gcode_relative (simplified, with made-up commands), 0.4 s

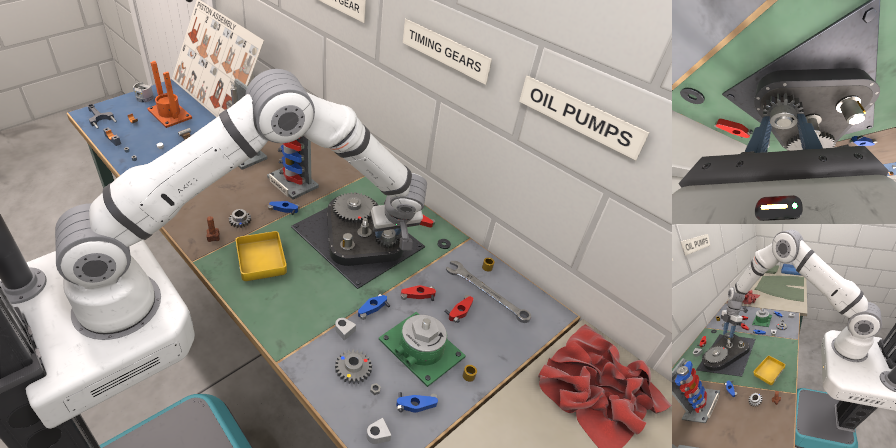R 690 -63 68, 17 40 -90, -92 39 0, 37. Base. Camera 0 -792 1009, 43 59 -68, 81 -58 1

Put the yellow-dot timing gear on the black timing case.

G91 G1 X0.0 Y0.0 Z0.9 A0.0 B0.0 C0.0 S49.4
